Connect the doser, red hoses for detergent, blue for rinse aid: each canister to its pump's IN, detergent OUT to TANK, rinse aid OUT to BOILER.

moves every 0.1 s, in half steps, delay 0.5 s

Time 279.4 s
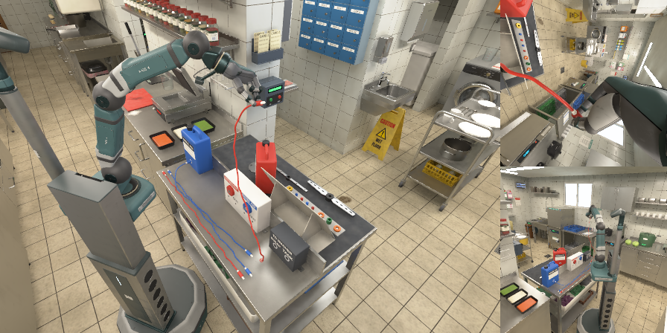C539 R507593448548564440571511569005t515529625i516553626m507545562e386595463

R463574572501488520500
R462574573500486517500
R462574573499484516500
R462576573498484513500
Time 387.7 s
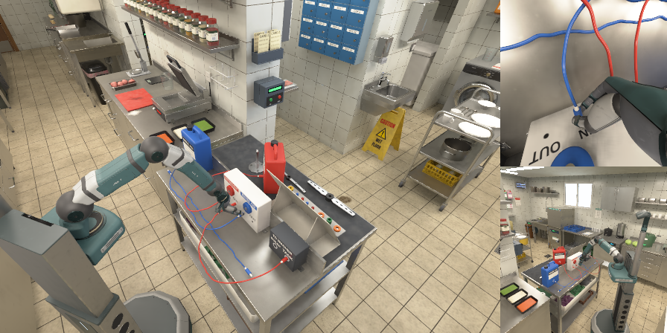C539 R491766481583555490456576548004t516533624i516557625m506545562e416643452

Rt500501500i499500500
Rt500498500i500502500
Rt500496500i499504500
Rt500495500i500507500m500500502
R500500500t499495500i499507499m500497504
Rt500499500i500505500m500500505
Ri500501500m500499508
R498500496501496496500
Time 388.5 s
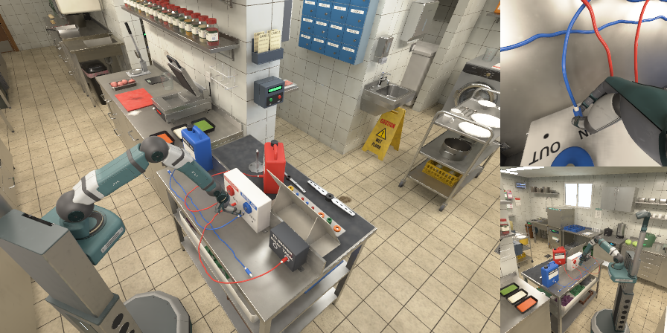C539 R491766481583555490456576548007t516531624i516559626m506545562e416642452

R493502493499490487500t500501500m500500505
R489502488501484481500
R487502487500484478500m500500502
R487504487499484477500m500500502
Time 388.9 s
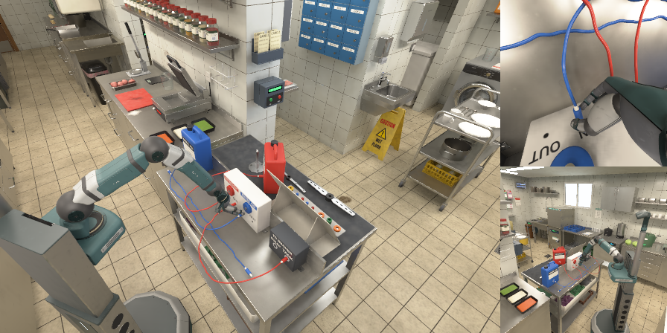C539 R491766482583555490456576548013t515527624i515566625m506544567e416642452

R489504488499484477500
R490504486498484479500
R490504486498486479500
R492504490497490483500
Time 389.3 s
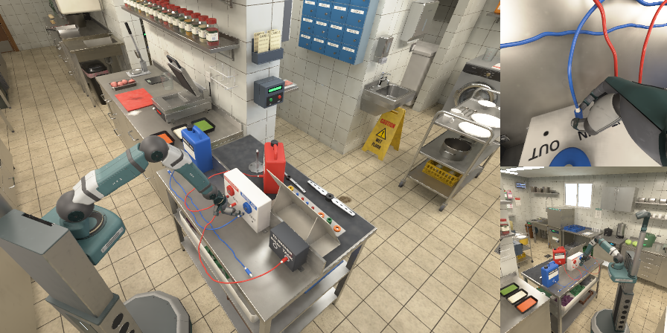C539 R490766480589546497460580545012t515528624i515566626m506544572e416641451

hold
R500500500499498497500
hold
hold
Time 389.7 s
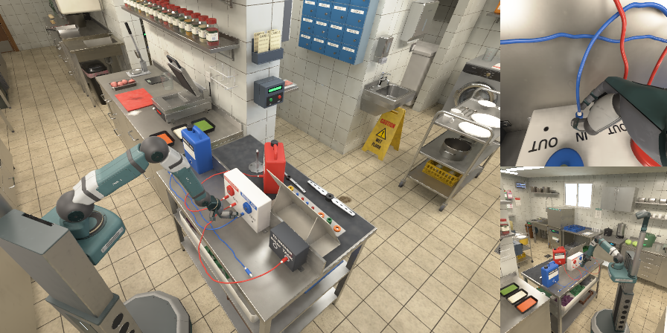C539 R488766478595532507468586539012t515528624i515565626m506544574e417642451

hold
R500498500t500504500i500495500
R499496502
Rt500504500i500495500
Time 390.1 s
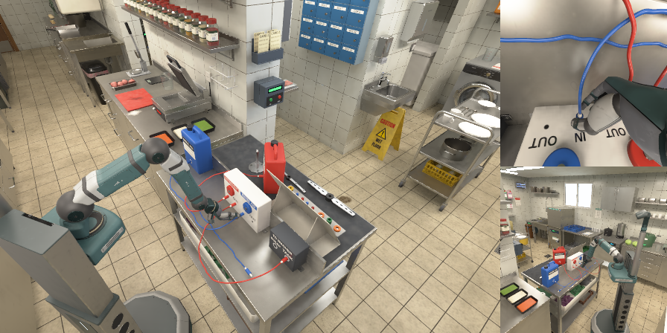C539 R487766477596526510472588538012t515528624i515565626m506544574e417643451

Rt500504500i501494500
Ri501494500
Rt500503500i501494500
Rt500504500i500500499
hold
Rt499504500
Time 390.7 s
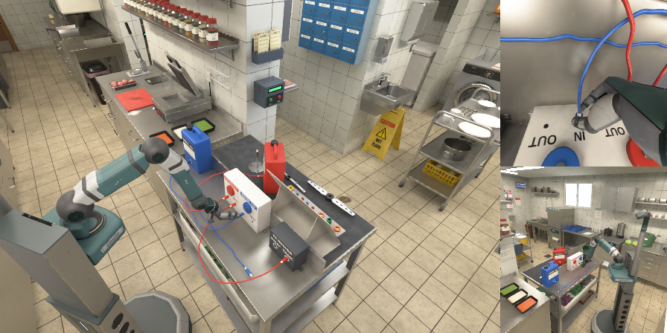C539 R487766477596526510472588538006t516531624i516561626m506544574e417643451

Rt500503499i501494499
Rt501512495i502484495m500500497
R502498501t502520491i504476490
R505496503t503524489i505475488m500500497
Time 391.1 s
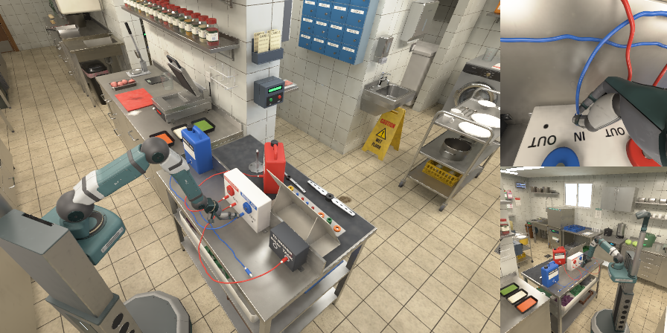C539 R487766477596526510472588538000t516535624i516556626m506544574e417643451

R508496506m500500497
R512498508t502524490m500500497
R516498511m500500497
R520496514m500500497
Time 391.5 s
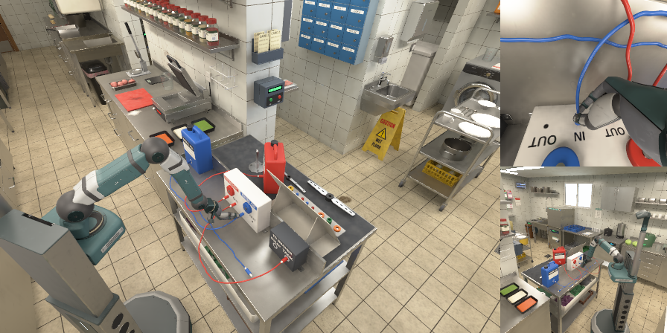C539 R487766477596526510472588538000t516537624i516556625m506544574e417643451

R521496515501500498500m500500497
R525496517m500500497
R526496518m500500497
R526494518m500500497
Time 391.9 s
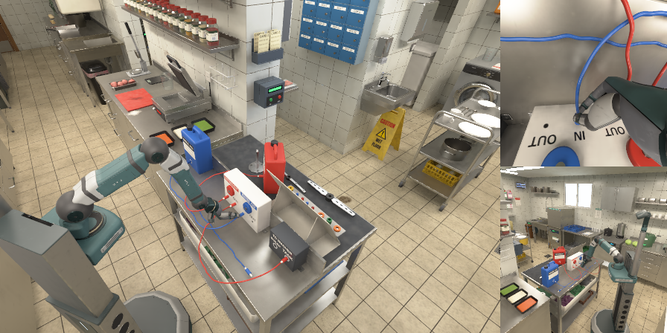C539 R487766478596527510471588537000t516537624i516555625m507544570e417643451

hold
Rm500501498
R521494512502500497500
hold
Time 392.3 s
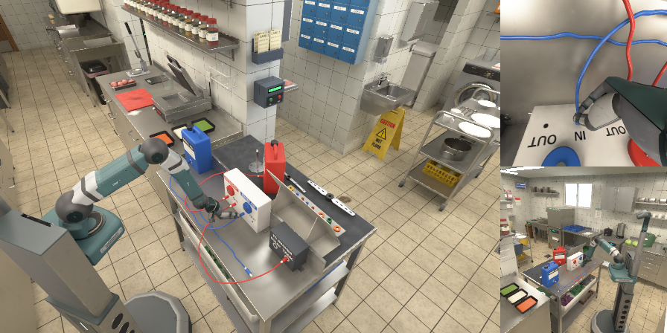C539 R488766478596528510471588538000t516537624i516555625m507544566e417643451

hold
R514494507
R506496502
R499498497
R493498493
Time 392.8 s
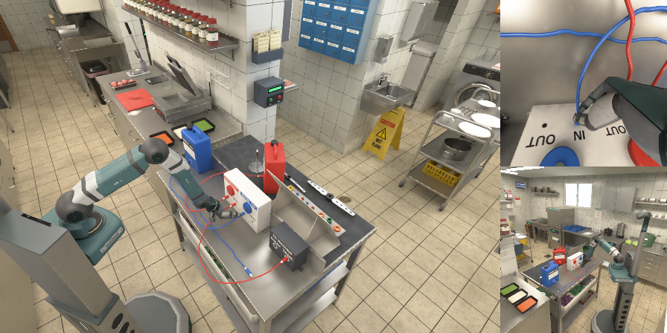C539 R488766479596528510471588538000t516537624i516555625m507545563e417643451

R493498493
Ri505475488
hold
hold
R498498499t502524489
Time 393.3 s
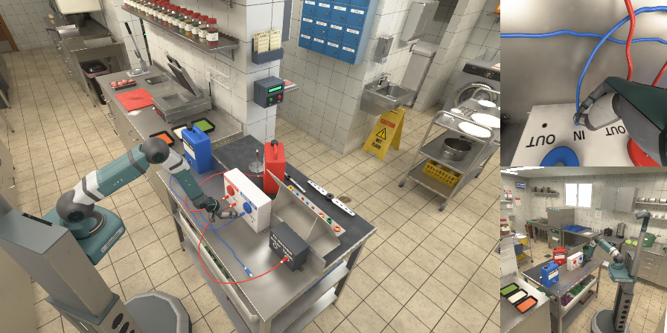C539 R488766479596527510472588538000t516537624i516555625m507545563e417643451

hold
hold
hold
R498498499
hold
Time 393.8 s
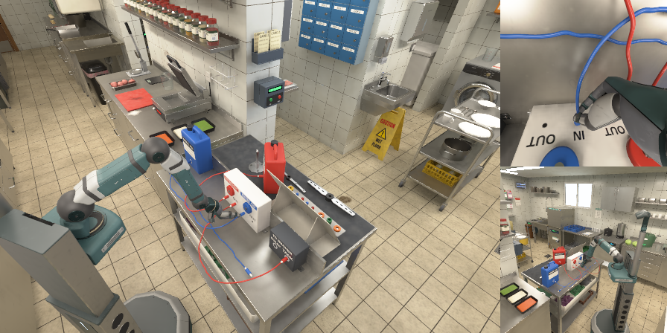C539 R488766479596526510472588538000t516537624i516555625m507545563e417643451

hold
hold
R500500500
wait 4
Rt501517493i503483492m500500502
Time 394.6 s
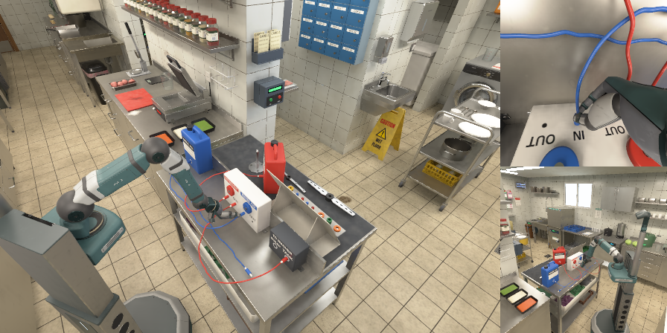C539 R488766479596526510472588538000t516537624i516555625m507545563e417643451

Rt500502498i500499498m500499507
Rt499489500i499512500m500499506
Rt500487501i499515501m500499508
Rt500486501i499516501
Rt500493501i500507501m499500505
Rt500498500i500501500
hold
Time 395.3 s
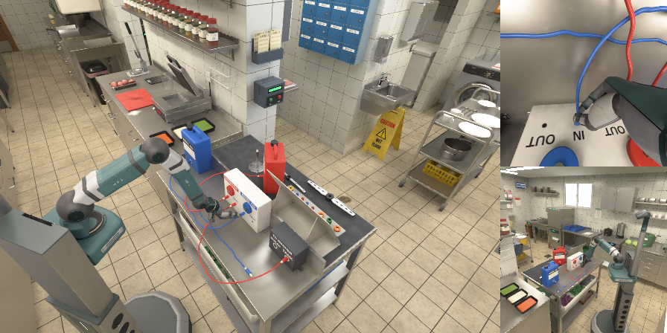C539 R488766479596526510472588538000t516537624i516555625m507545565e417643451

Rt500501500
R498498499
R488490499
R478478497500498500500
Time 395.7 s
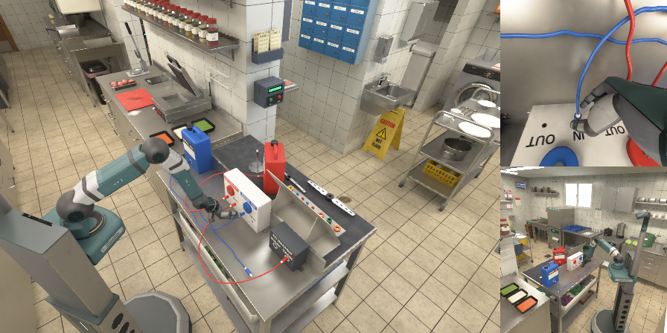C539 R488766479596526510472588538019t515524624i515571626m507544573e417643451

R471462492
R474450489
R477442487
R480444486
R488462489
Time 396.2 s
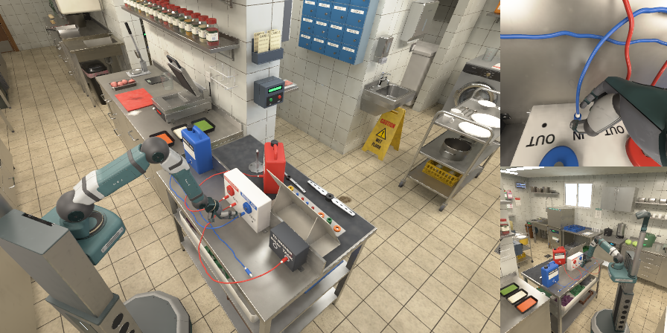C539 R487765479596526510472588538018t515524624i516570626m506544574e417642451

hold
hold
hold
R500496486508512503500
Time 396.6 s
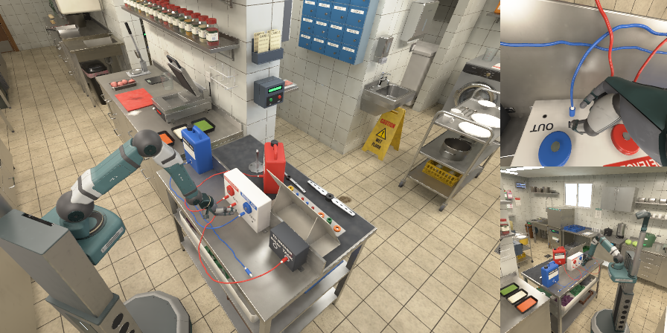C539 R481756477596526511472588538018t515524624i516570626m506544574e412632449

R500492471515522506500
R500488464520530506500
R500488461523532506500
R501490460524534507500
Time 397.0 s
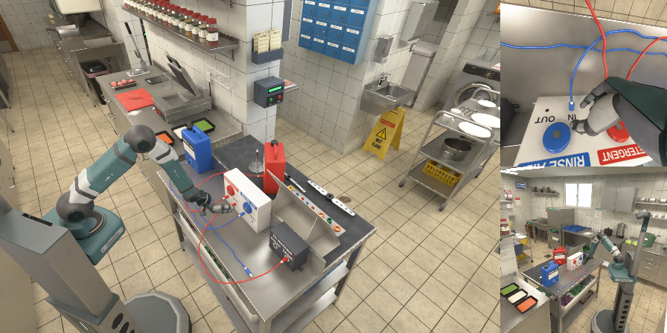C539 R480751476596526511472588538018t515524624i516570626m506544574e409628447

R502494458524534507500
R507496458523532506500
R509498458523532506500
R509502458523532506500
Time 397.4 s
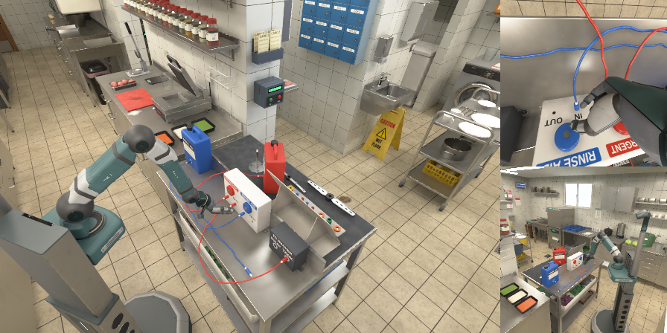C539 R480750470596529501475583549018t515524624i516570626m506544574e409626445

R511504456523534506500
R513508456523534506500
R516508455524534504500
R515508457524532504500
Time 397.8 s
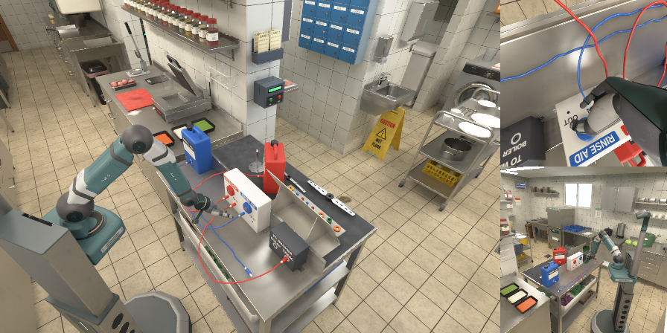C539 R480748461592535483485572568018t515524624i516570626m506544574e409624441

R513506456524532504500
R513508456525532503500
R515508457525532503500
R516510455525532503500
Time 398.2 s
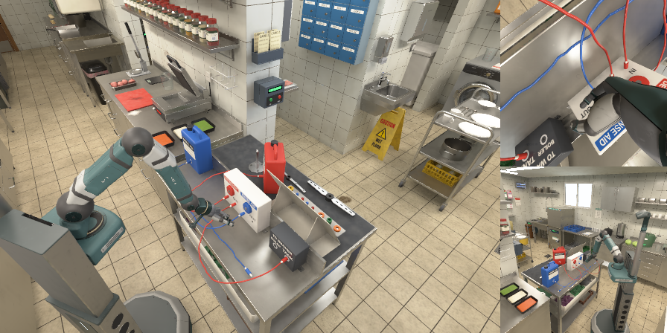C539 R482750452585543469500559581018t515524624i516570626m506544574e411625437

R517510458523532501500
R517512458525532503500
R518514459526532501500
R520518460526532501500
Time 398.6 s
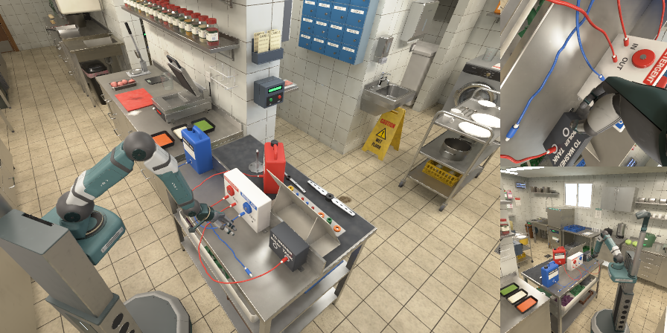C539 R484751443575551458519544588018t515524624i516570626m506544574e413626433

R520520460524530500500
R520520463524530500500
R520522463526530498500
R518520466526528498500
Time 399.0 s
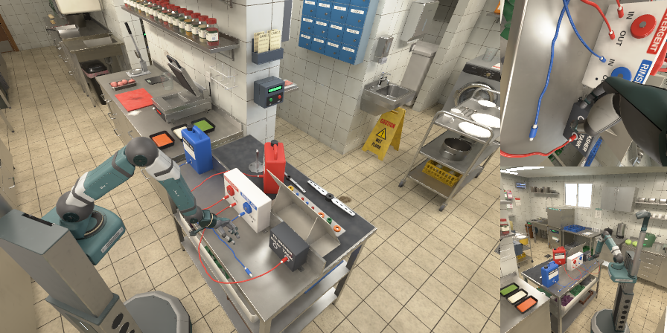C539 R487754434563561452539529587018t515524624i516570626m506544574e416628428

R516518470523526499500
R515516474518520498500
R512514479514516500500
R506508487510510500500
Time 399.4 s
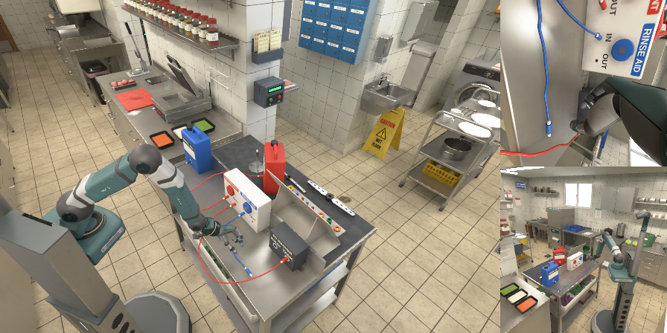C539 R491758426552570451558513580018t515524624i516570626m506544574e419632424

hold
hold
hold
hold
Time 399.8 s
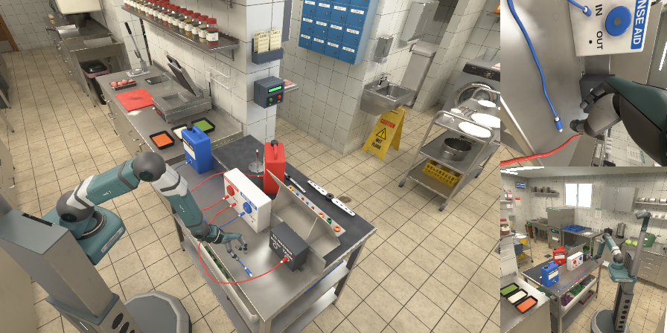C539 R494763420544577454572500569018t515524624i516570626m506544574e422637420

R506516492500500500500
R513534485500502500500
R517544478500504500500
R519544479500504500500
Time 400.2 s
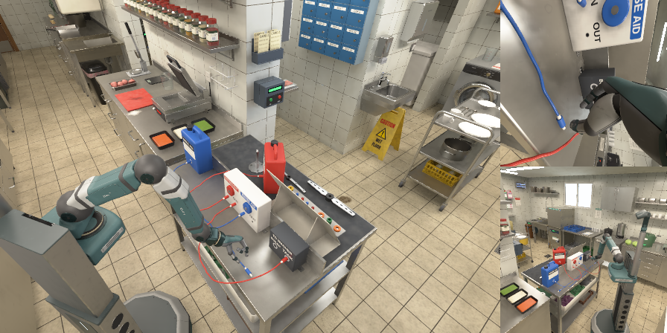C539 R495764418542579455575497566018t515524624i516570626m506544574e423638419

R517540482500504500500
R513536485
R511528488500502500500
R508520491500502500500
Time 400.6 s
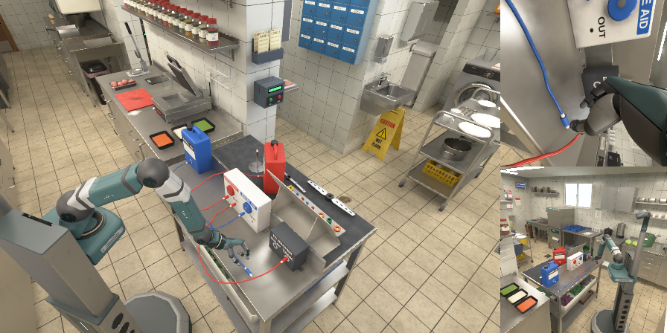C539 R497768416541579455576497565018t515524624i516570626m506544574e425641418

R505510493
hold
R500502500
hold
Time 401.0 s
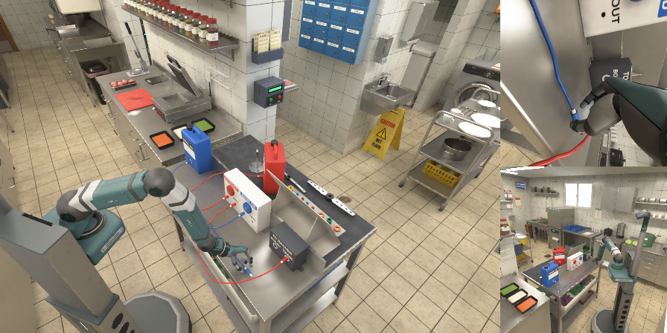C539 R500777412540579453578498563018t515524624i516570626m506544574e428650416

hold
Rt501504500i500494500
hold
Rt501505500i500494500
Rt501505500i500494500
Rt501505500i500494500
Rt501505500i500493500
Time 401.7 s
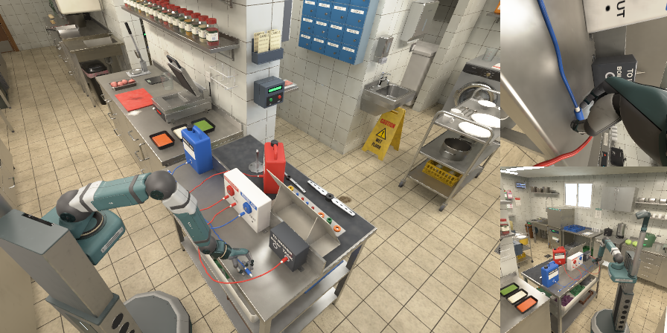C539 R501778411540579453578498562017t514525624i516570626m506544574e429652415

Rt501505500i501493500
Rt501503500i500498499
Rt502508497i502490496m500500499
Rt502516495i503482493m501500497
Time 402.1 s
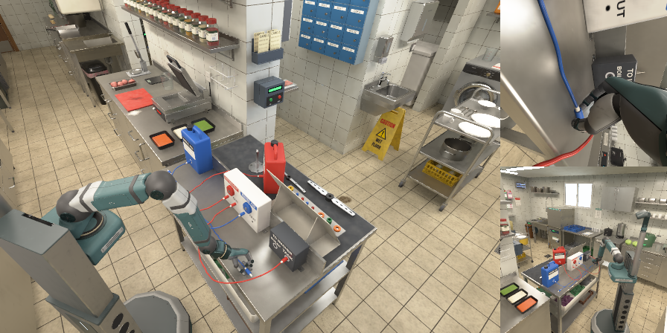C539 R501778411540579453578498562010t514529624i516564626m506544574e429652415

Rt503523491i504477490
Rm500500497
Rm500500497
Rm500500497
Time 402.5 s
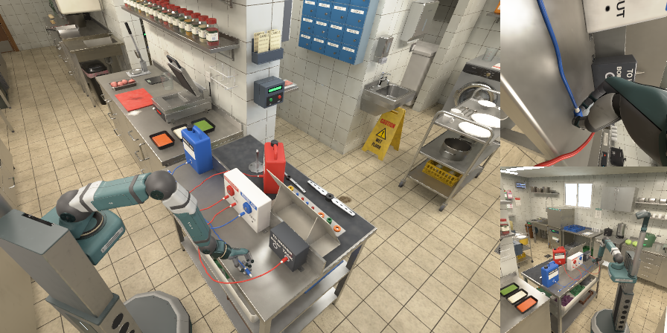C539 R501778411540579453578497562005t514532625i516559627m506544574e429652415

Rt505522492m500500497
hold
Rm500500497
R500492500
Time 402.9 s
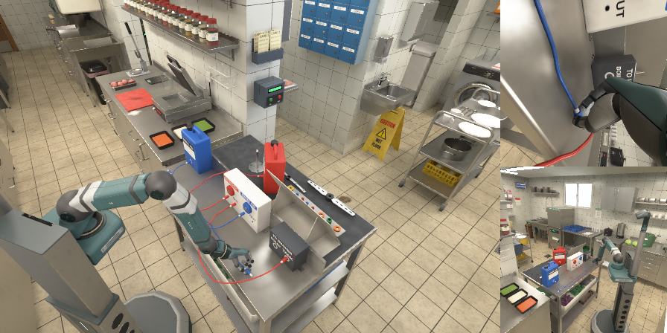C539 R501778411540579453578497562003t514533624i518557626m507544571e429652415

R503464495500502500500
R519438484501504496500t506519493i499481492m500500497
R532424471500506493500t506512496i498487495
R542428463493502495500t506510497i499490496
